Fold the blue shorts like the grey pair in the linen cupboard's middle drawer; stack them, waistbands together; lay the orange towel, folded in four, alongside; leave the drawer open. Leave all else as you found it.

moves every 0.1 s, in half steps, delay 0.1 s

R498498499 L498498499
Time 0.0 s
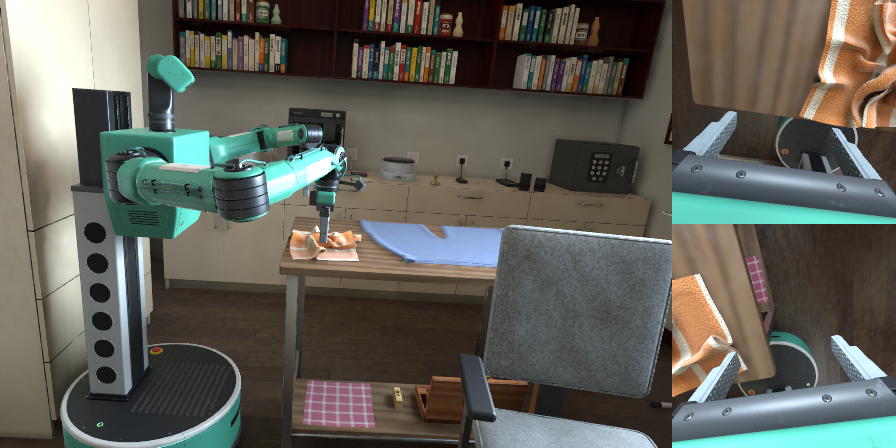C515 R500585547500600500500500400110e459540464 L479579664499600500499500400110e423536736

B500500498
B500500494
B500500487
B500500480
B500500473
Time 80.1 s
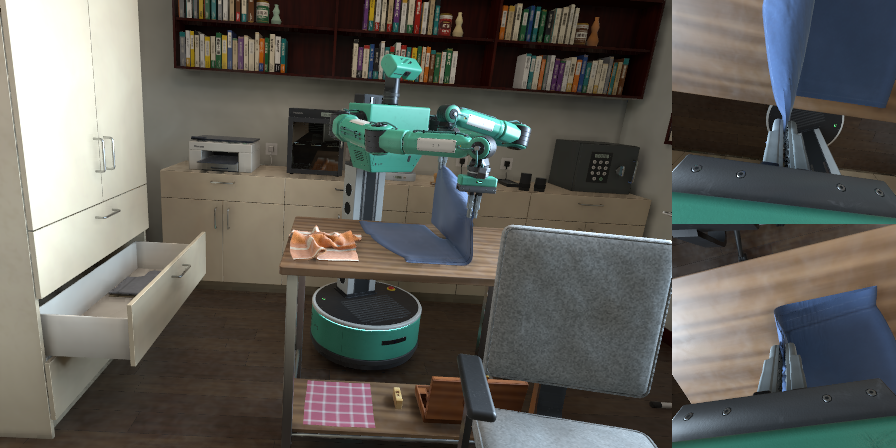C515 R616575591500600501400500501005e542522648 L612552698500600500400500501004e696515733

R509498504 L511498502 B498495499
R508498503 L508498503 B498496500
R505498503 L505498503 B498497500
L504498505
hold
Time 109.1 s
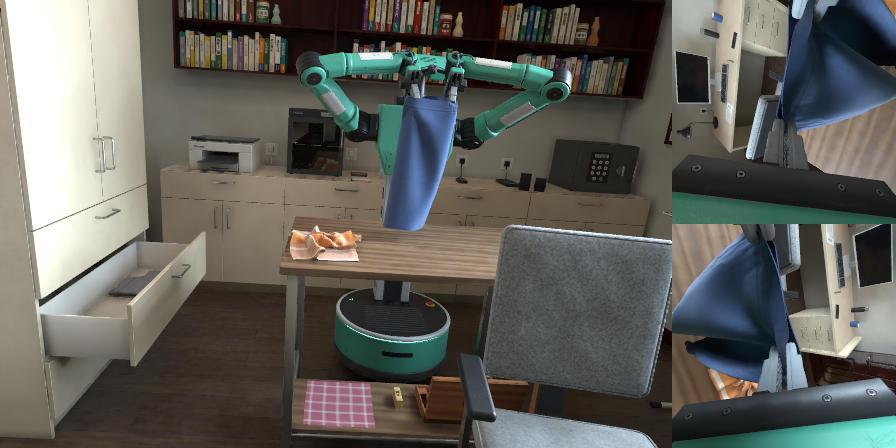C515 R574489656514566427499426433007e477465676 L605489656486567427500574567003e702465677

hold
hold
hold
hold
hold
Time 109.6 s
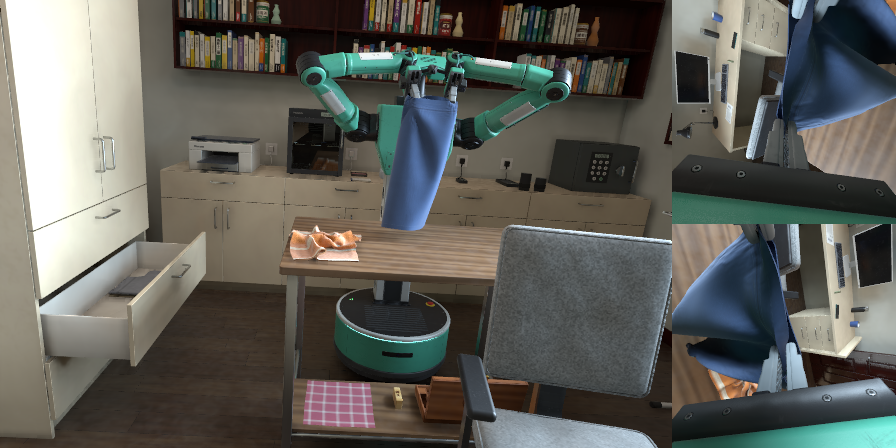C515 R574489656514566427499426433007e477465676 L605489656486567427500574567003e702465677

hold
hold
hold
hold
hold
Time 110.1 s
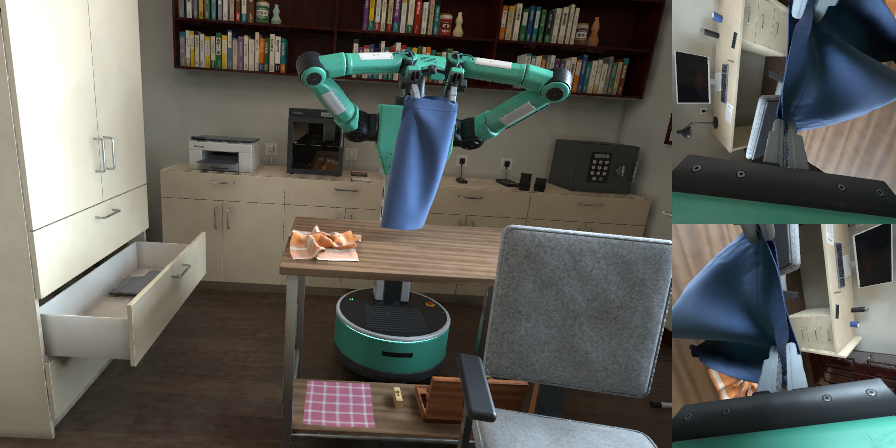C515 R574489656514566427499426433007e477465676 L605489656486567427500574567003e702465677

hold
hold
hold
hold
hold
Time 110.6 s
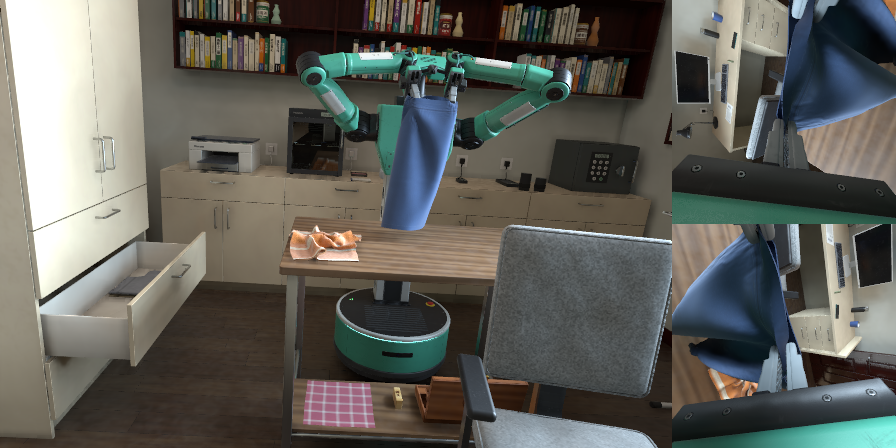C515 R574489656514566427499426433007e477465676 L605489656486567427500574567003e702465677

hold
hold
hold
hold
hold
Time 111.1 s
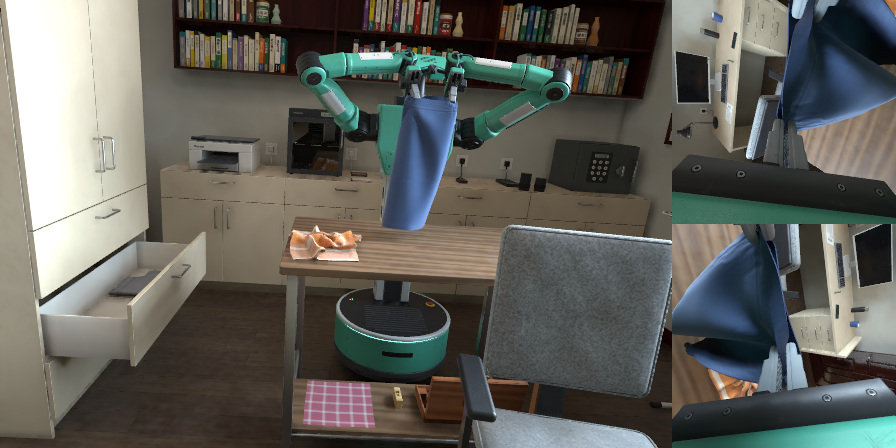C515 R574489656514566427499426433007e477465676 L605489656486567427500574567003e702465677

hold
hold
hold
hold
hold
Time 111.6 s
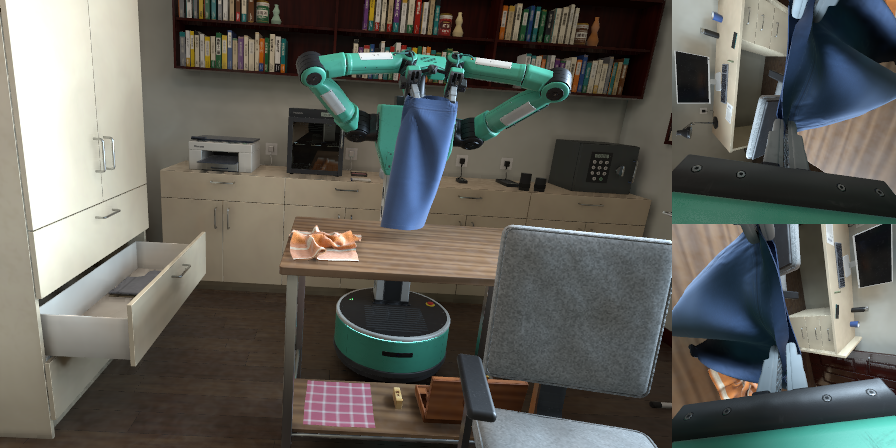C515 R574489656514566427499426433007e477465676 L605489656486567427500574567003e702465677

hold
hold
hold
hold
hold
hold
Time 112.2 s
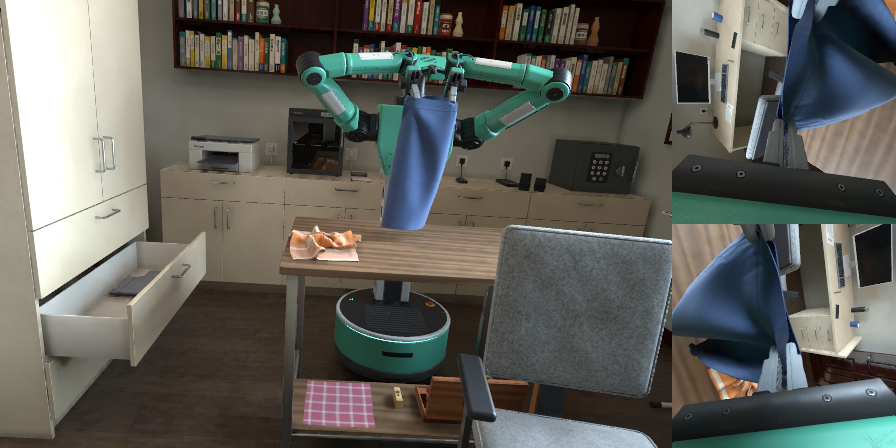C515 R574489656514566427499426433007e477465676 L605489656486567427500574567003e702465677

hold
hold
hold
hold
hold
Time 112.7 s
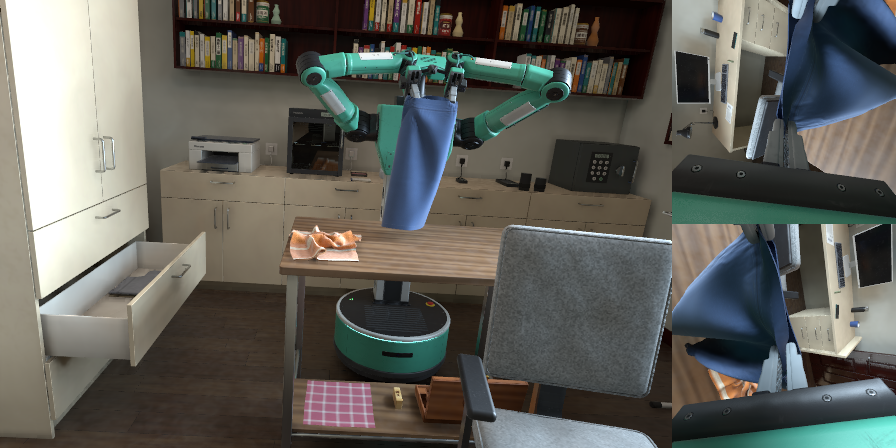C515 R574489656514566427499426433007e477465676 L605489656486567427500574567003e702465677

hold
hold
hold
hold
hold
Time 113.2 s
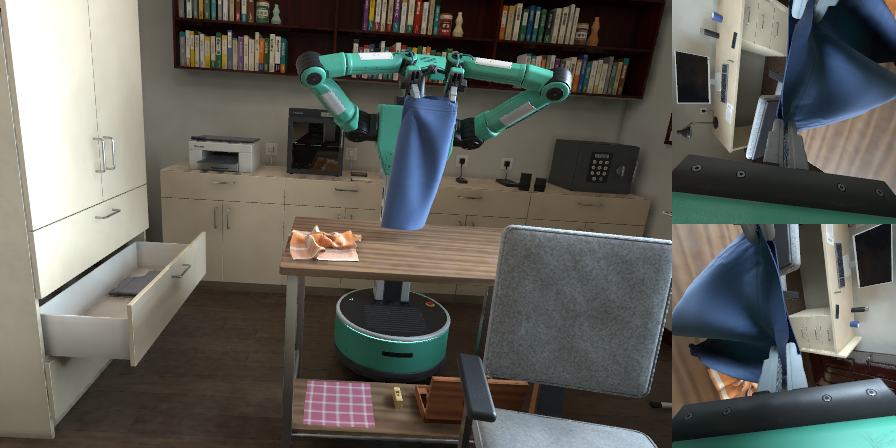C515 R574489656514566427499426433007e477465676 L605489656486567427500574567003e702465677

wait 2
B496501500
B488503500
B477506500
B466509500
B456511500
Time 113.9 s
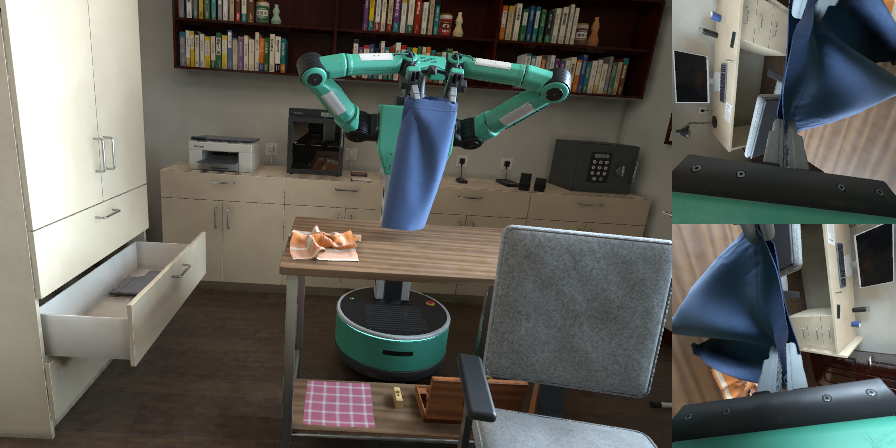C515 R575490660514567427499426433007e479465681 L606489660486567427500574568003e703465682

B449513500
B444514500
B438516500
B436516501
B435516501
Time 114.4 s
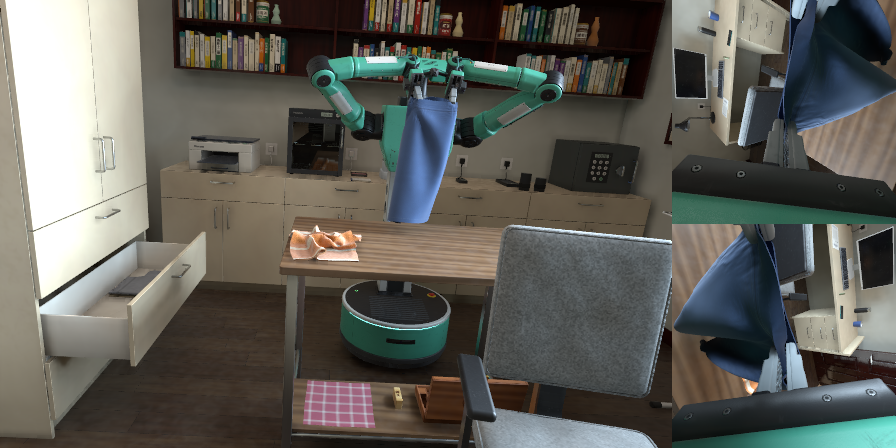C515 R583489689514566427499426433007e486465709 L613489689486567427500574567003e710465710

B437516500
B441515500
B447514500
B454512500
B462510500
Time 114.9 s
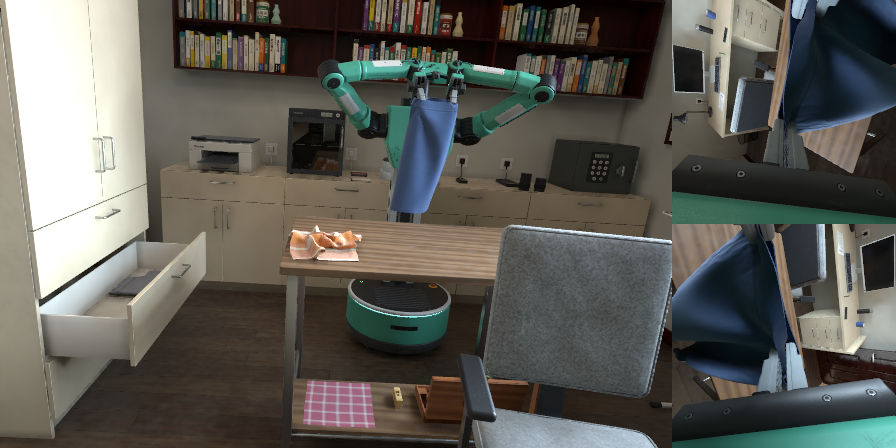C515 R591489723514566426500426433007e494465741 L622488722486566427500574567003e719465743

B472507501
B483504500
hold
hold
hold
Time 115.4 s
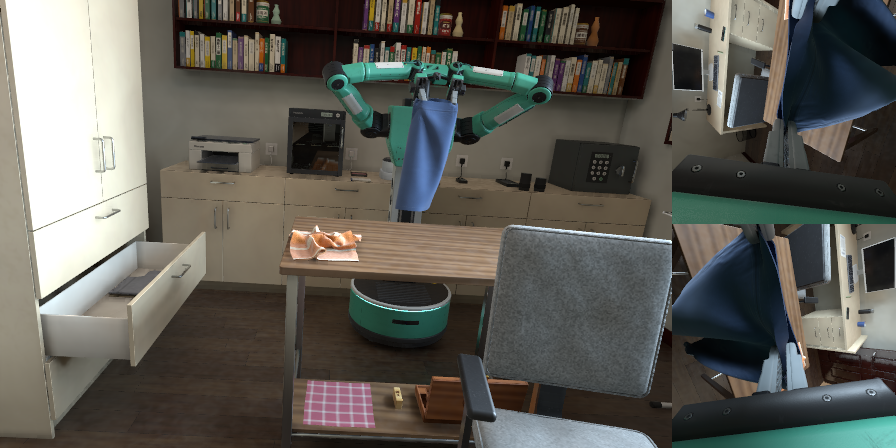C515 R595489736514566426500426433007e498466754 L626488735486566427500574567003e722465756

hold
hold
hold
hold
hold
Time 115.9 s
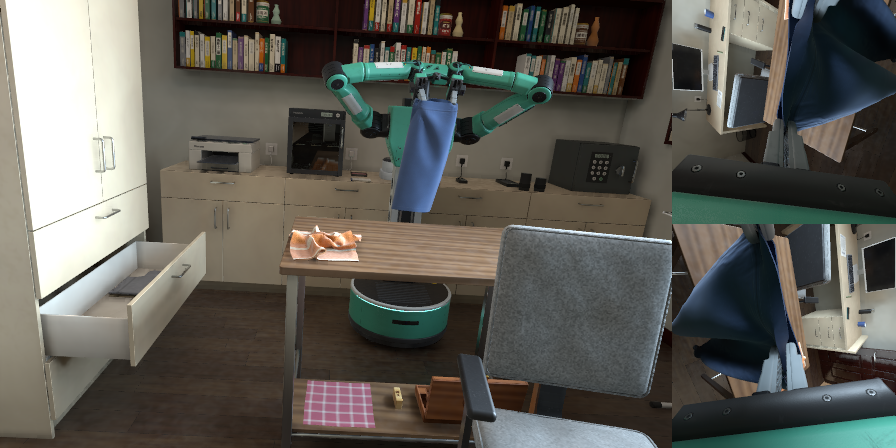C515 R595489735514566426500426433007e498465754 L625488735486566427500574567003e722465756

hold
hold
hold
hold
R501498503
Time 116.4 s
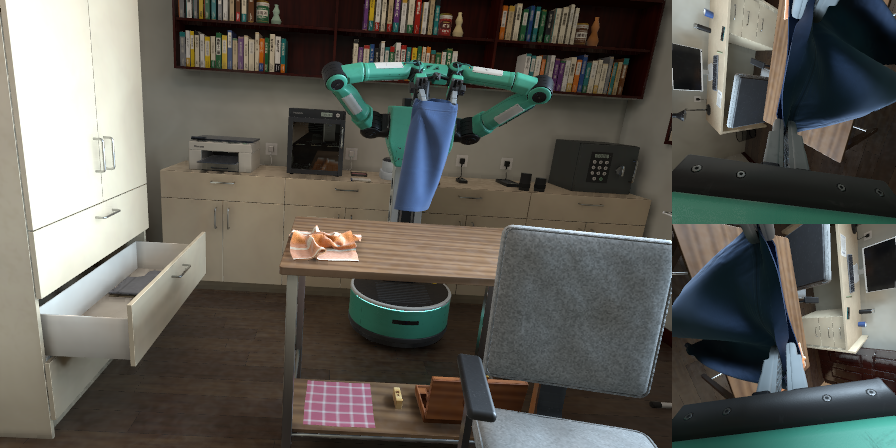C515 R595489735514566427500426433007e498465754 L625489735486567427500574567003e722465756

hold
hold
hold
hold
hold
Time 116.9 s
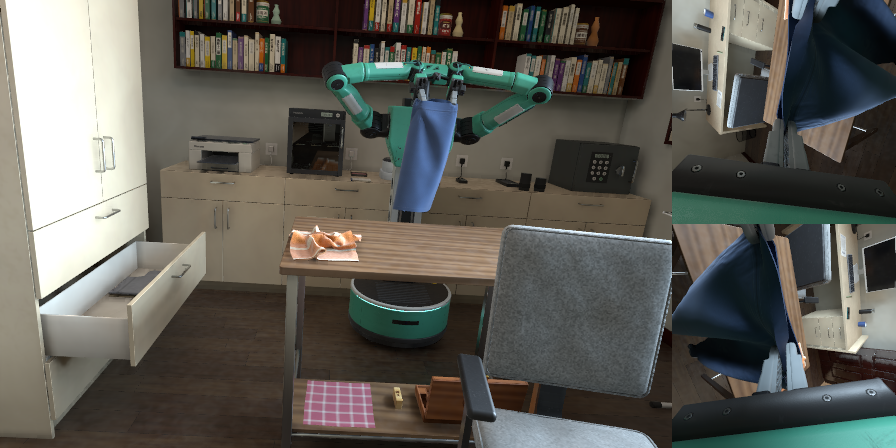C515 R595489735514566427500426433007e498465754 L625489735486567427500574567003e722465756

hold
hold
hold
hold
hold
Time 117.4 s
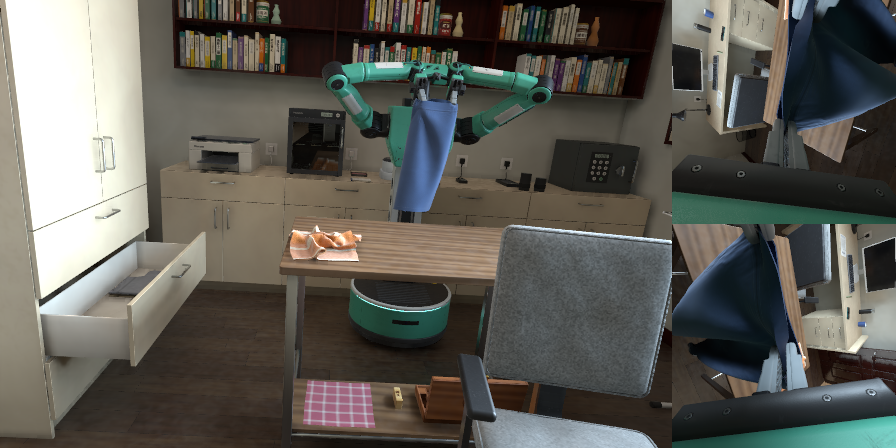C515 R595489735514566427500426433007e498465754 L625489735486567427500574567003e722465756

hold
hold
hold
hold
hold
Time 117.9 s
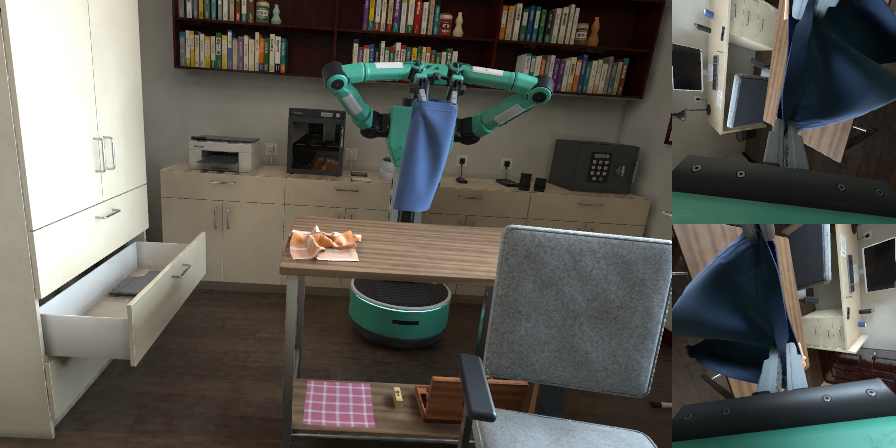C515 R595489735514566427500426433007e498465754 L625489735486567427500574567003e722465756

hold
hold
hold
hold
hold
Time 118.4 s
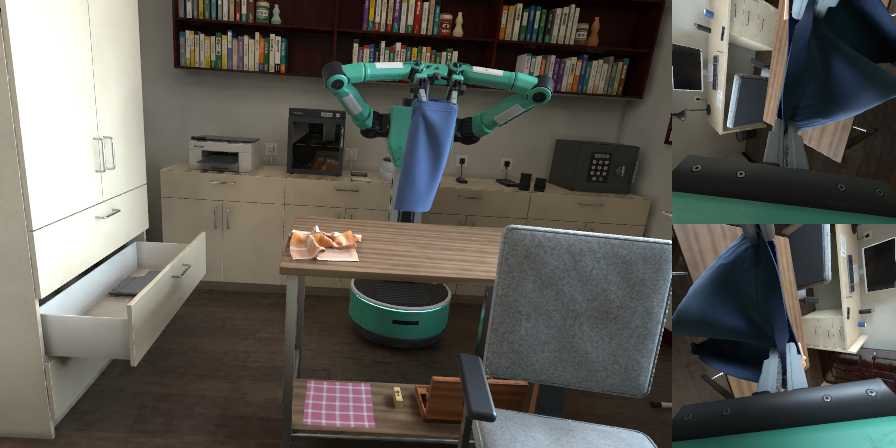C515 R595489735514566427500426433007e498465754 L625489735486567427500574567003e722465756

hold
hold
hold
hold
hold
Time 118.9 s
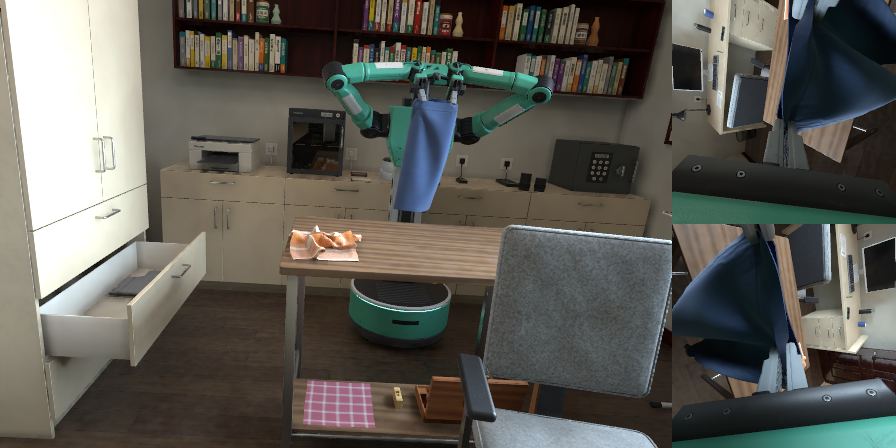C515 R595489735514566427500426433007e498465754 L625489735486567427500574567003e722465756

hold
hold
hold
hold
hold
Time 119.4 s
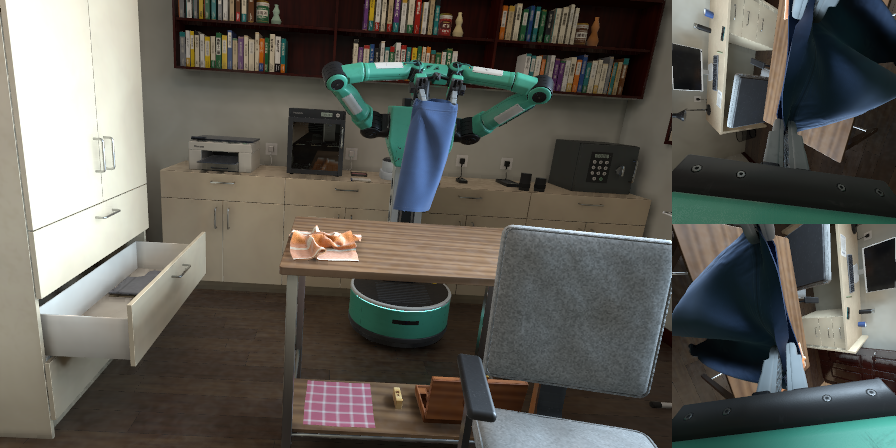C515 R595489735514566427500426433007e498465754 L625489735486567427500574567003e722465756

hold
hold
hold
hold
R499518504504500501500 L501520503504500501500
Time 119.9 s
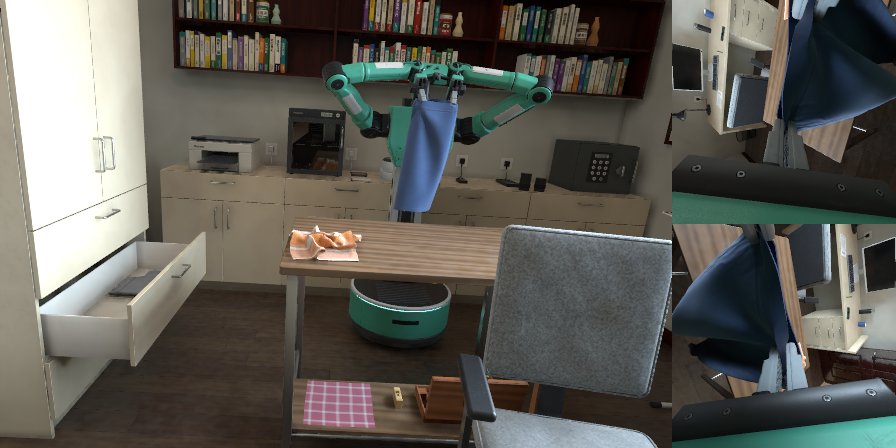C515 R595489735514566427500426433007e498465754 L625489735486567427500574567003e722465756

R499542504509500501500 L501544503509500501500
R500566500513500499500 L502566501513500499500
R501580498516500498500 L502582501517500500500
R500586500517500500500 L499588502519500501500
R502586501519500501500 L500588500519500501500
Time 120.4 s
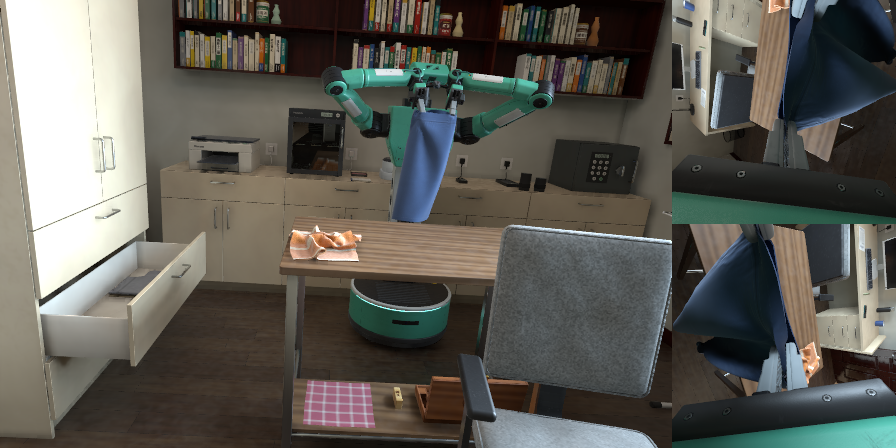C515 R595503735514573433499433426007e497472750 L626502735486573433500567574003e723471752

R502584501519500501500e496546481 L501586498517500500500e506546480
R500586500519500501500e493548481 L500588500520500499500e505548482
R499584497517500500500e493554481 L500586500519500501500e506552480
R499586497517500500500e493556481 L499586494517500500500e506556480
R500586493514500500500 L500586493514500500500e504556483
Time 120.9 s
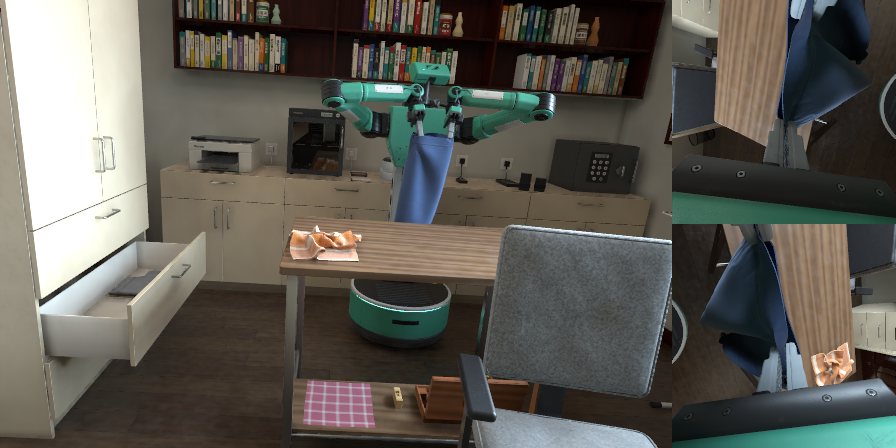C515 R595527734513584447499447415007e497485744 L626527734486584447500553585003e724484746

R501584491512500501500 L501586491512500501500
R499584490510500499500 L501586488510500499500
R499584487510500499500 L500586486510500499500
R500586483510500499500 L500586483510500499500
R499584480510500499500 L499584480509500501500
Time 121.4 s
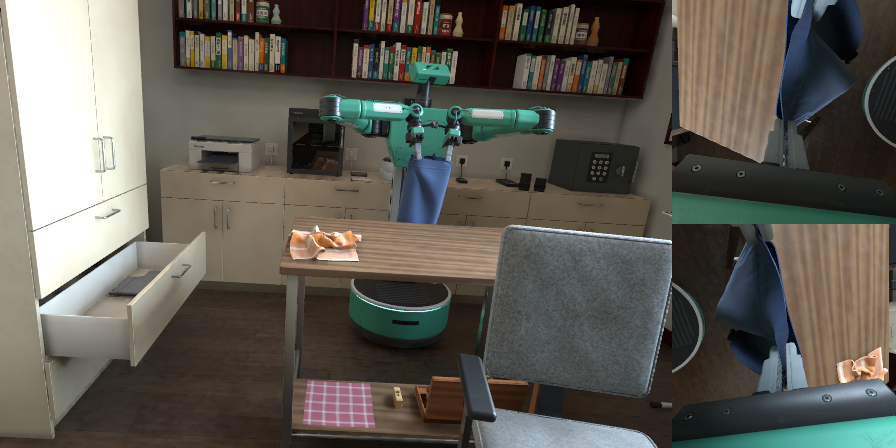C515 R595551731513589457499457410007e496501740 L626551730486589457500543590003e725500742

R500580478510500499500 L500580478509500501500e507548497
R500576476507500500500 L500576476510500499500
R499572473507500500500e496540499 L500572471507500500500
R498570467506500499500e497536501 L499572466504500501500e504526498
R500566457503500499500 L500568457503500499500
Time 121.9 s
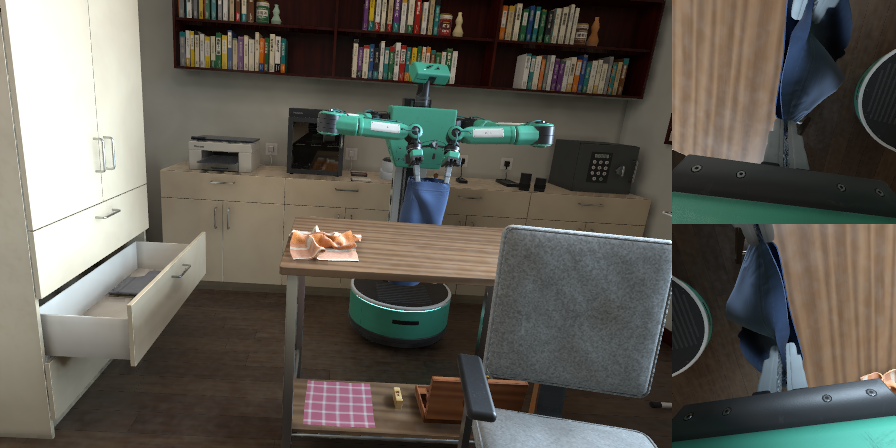C515 R595573724513593465499465406007e495515739 L625573723486593466500535594003e725513741

R500566450503500499500e501524498 L499566448503500499500e493550496
R500564442e506538499 L499564441
R499560437503500499500e508542498 L501562438502500501500
R499554434e512534496 L500554432
R499546430e517520492 L499546430
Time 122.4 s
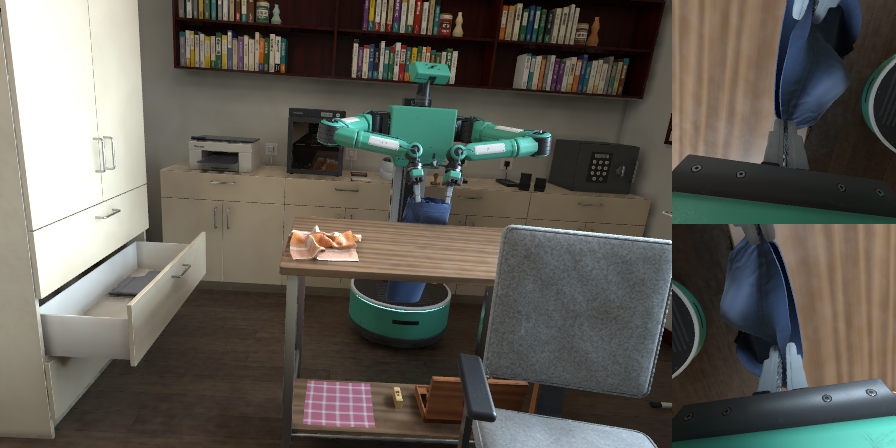C515 R595592709514594468499468405007e496524739 L625592709486594468500532595003e723523740

R500534428500500500500e521514490 L500536428500500500500
R499526427 L500528428
R500522425500500500500 L500522425500500500500
R499518422 L499518422
R500516418 L499516420
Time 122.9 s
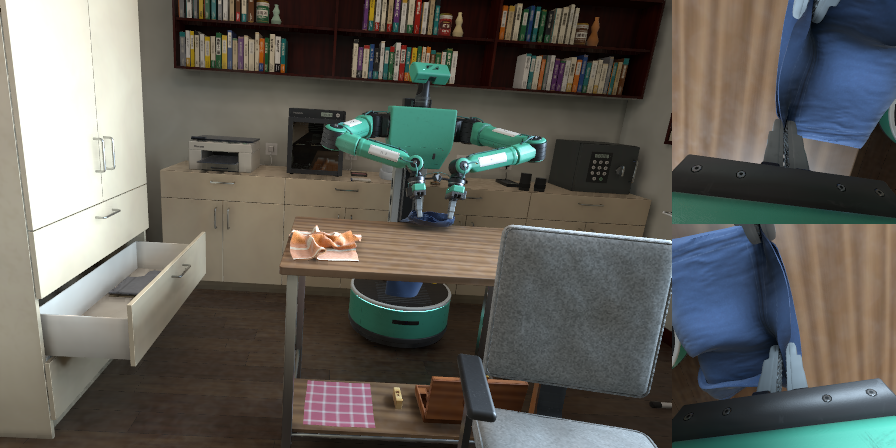C515 R595602689514594470500469405007e502529737 L625602688486594469500531595003e717528737

R499514415 L500514418
R499510420 L499508420e462504484
R499506430 L500504428
R499500444 L499500444
R499498458e529500489 L500498461
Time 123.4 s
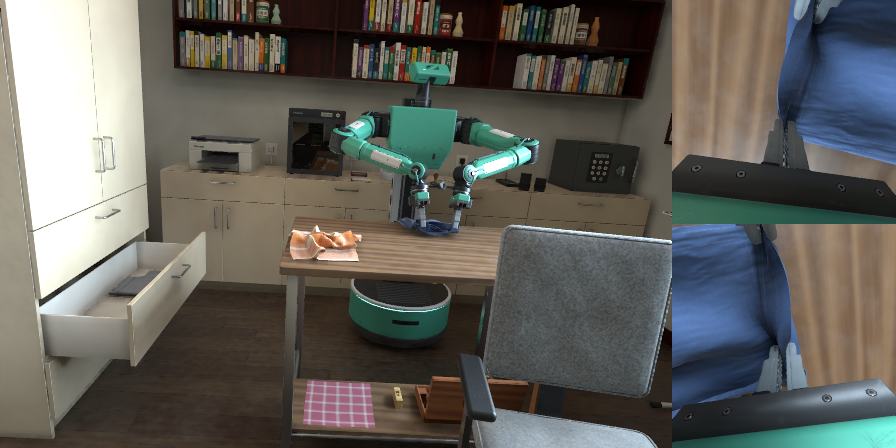C515 R595607667514594470499469405007e511532733 L625606667486594470501531595003e708530733

R500498478 L499498480
hold
L501498503
hold
hold
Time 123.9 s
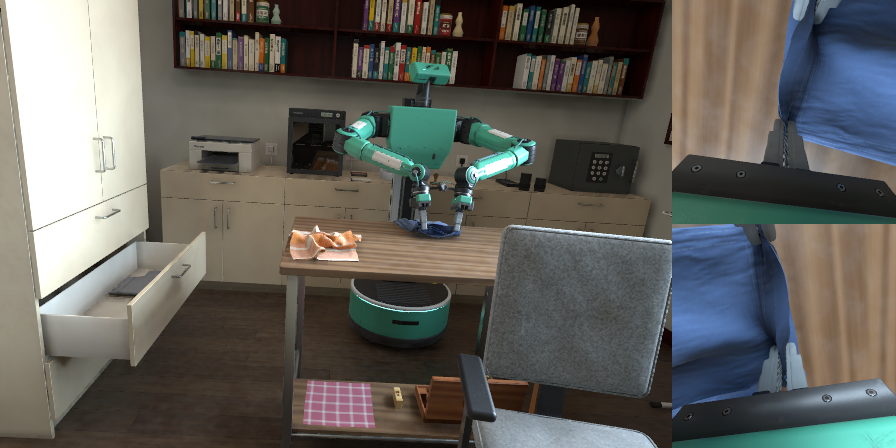C515 R594607661514594469499469405007e514532732 L625607661486594469501531595003e705531732

hold
hold
hold
hold
hold
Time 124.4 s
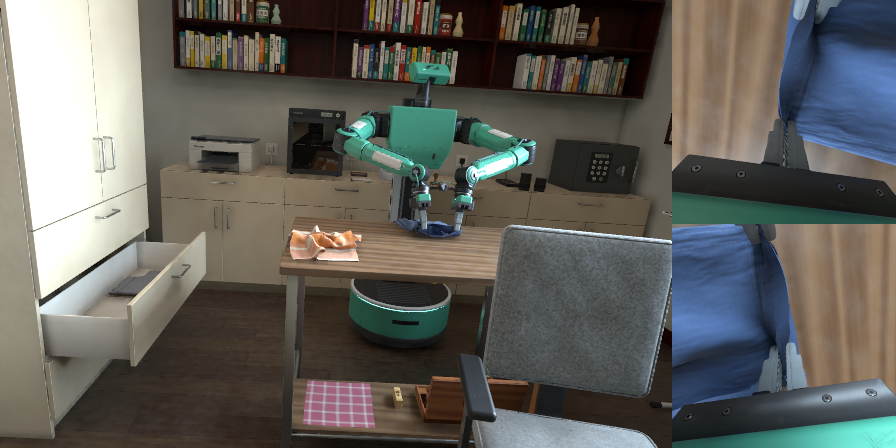C515 R594607661514594469499469405007e514532732 L625607661486594469501531595003e705531732

hold
hold
hold
hold
hold
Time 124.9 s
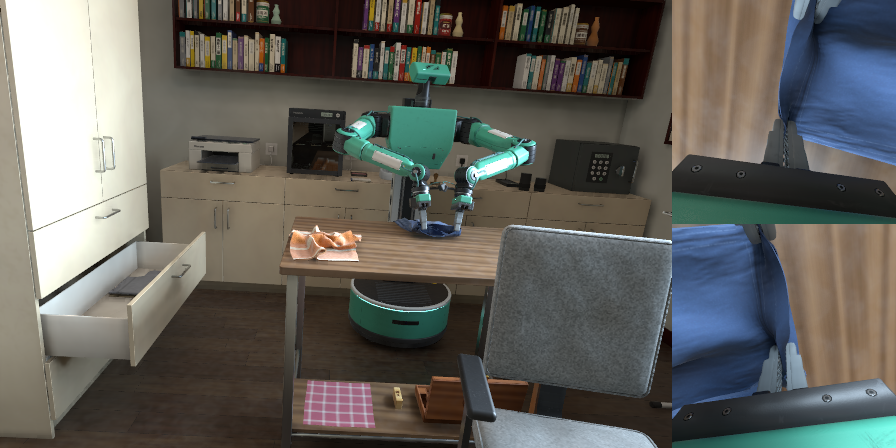C515 R594607661514594469499469405007e514532732 L625607661486594469500531595003e705531732

hold
hold
hold
hold
hold
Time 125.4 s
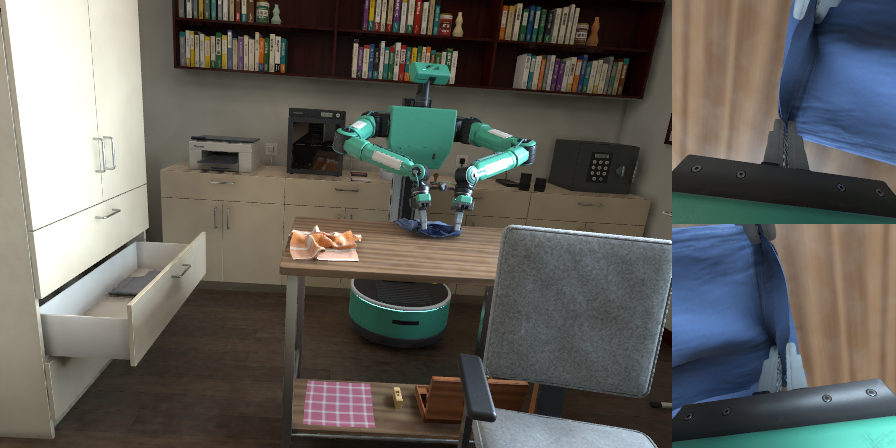C515 R594607661514594469499469405007e514532732 L625607661486594469500531595003e705531732

hold
hold
hold
hold
hold
hold
